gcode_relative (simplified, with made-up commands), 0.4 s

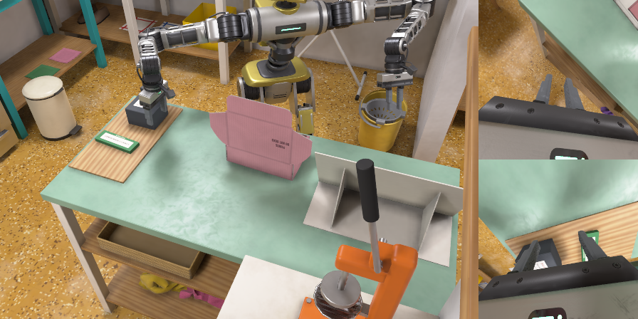R 278 -535 124, -4 -5 -100, 79 -61 0, 76. L 430 298 125, 44 -2 -90, -3 -100 0, 25. Base. Camera 1539 -475 1062, -71 13 -69, 20 98 -2

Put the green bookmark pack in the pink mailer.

T1 G91 G1 X-10.8 Y-107.3 Z-10.0 A2.9 B-2.2 C-0.1 S76.3
